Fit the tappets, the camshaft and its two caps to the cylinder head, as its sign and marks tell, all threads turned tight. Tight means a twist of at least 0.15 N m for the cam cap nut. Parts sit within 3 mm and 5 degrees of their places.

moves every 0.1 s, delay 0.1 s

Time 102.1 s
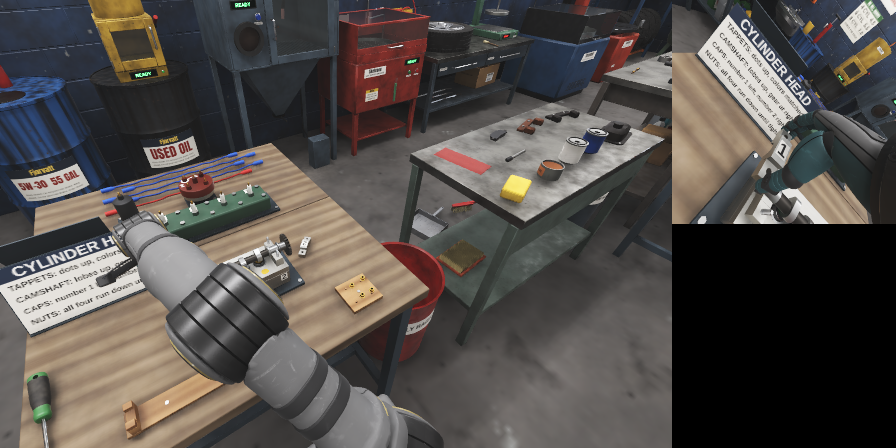C541 R406633362499600500438499579070t513500605i520582605m505582605e477565291

R529506512
R517511507500503500500
R508512504
hold
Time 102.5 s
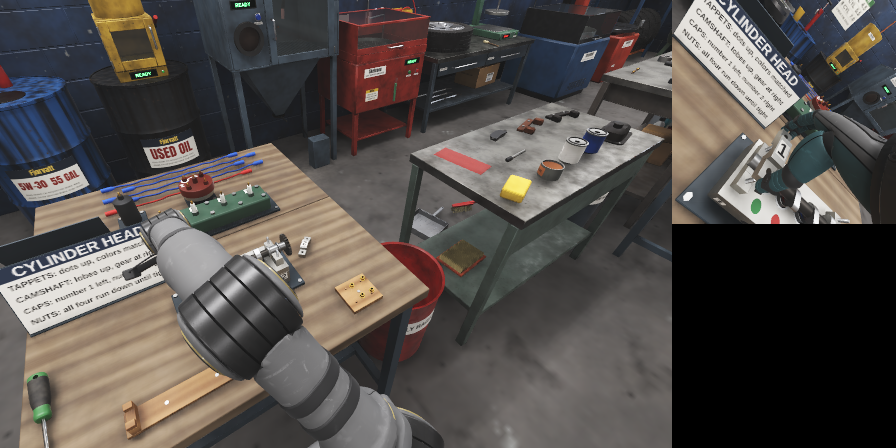C541 R415635366500600500444500583070t513500605i520582605m505582605e481562290

hold
R501501500
hold
hold
R501500500
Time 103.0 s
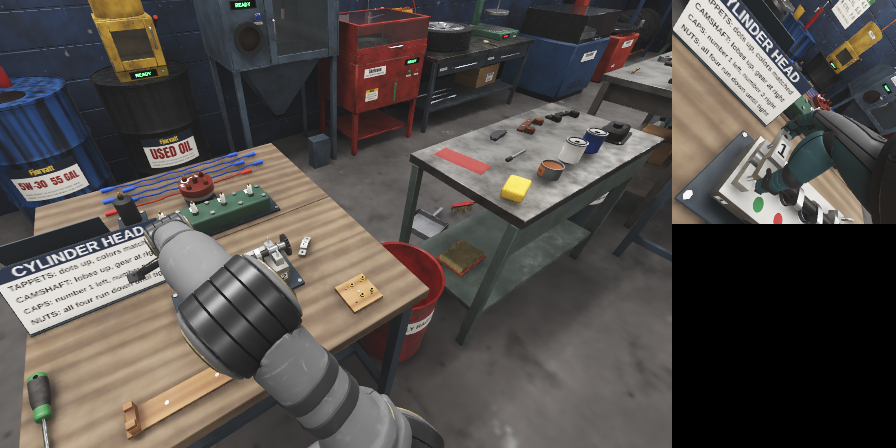C541 R415637366500600500444500583070t513500605i520582605m505582605e481562291

R501502500
R502504500500501499500
R502506500
R502507501
R502508501
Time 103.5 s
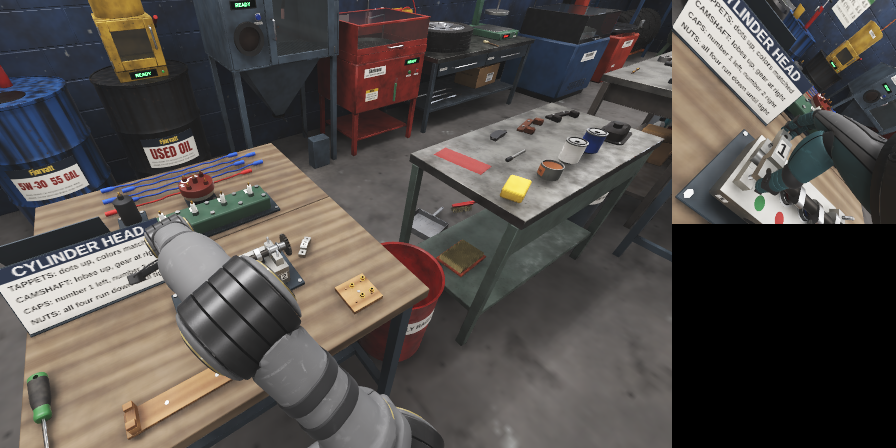C541 R416638366501600500444500583070t513500605i520582605m505582605e480562290

R501508501
hold
hold
hold
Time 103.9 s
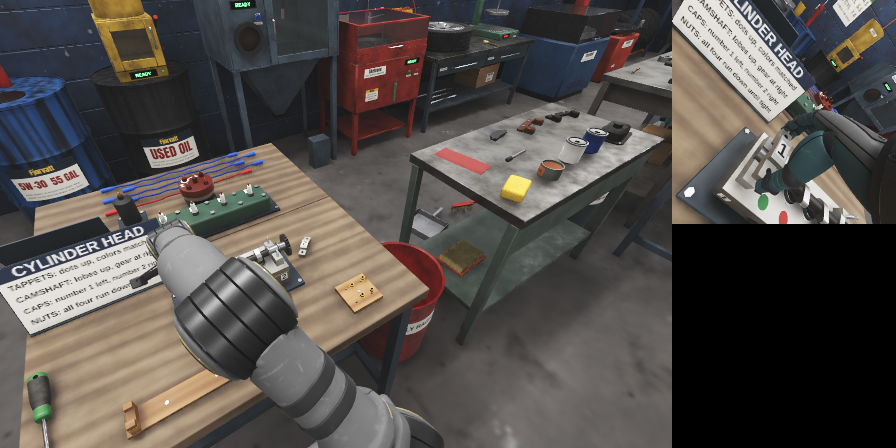C541 R416640366501600500445500583070t513500605i520582605m505582605e480563291

hold
R501505500
R501510500
R501513500
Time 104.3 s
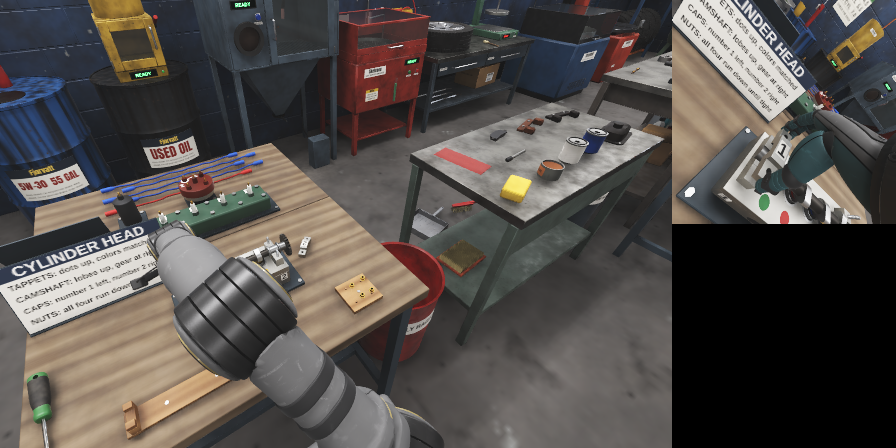C541 R416641366501600500445500583070t513500605i520582605m505582605e480563291

R501513501
R501510501
hold
hold
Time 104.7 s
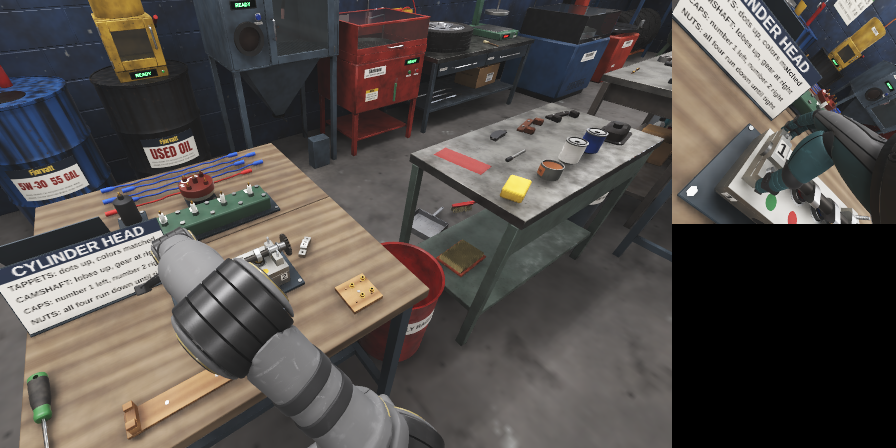C541 R416645366501600500445500583070t513500605i520582605m505582605e479564292

hold
Rt500527499i499486502m499485500
Rt500509501i500495501m500495500
Rt500499500i500501500m500501500
Rt500499500i500501500m500501500
Rt500499500i500502500m500502500
Rt500499500i500502500m500502500
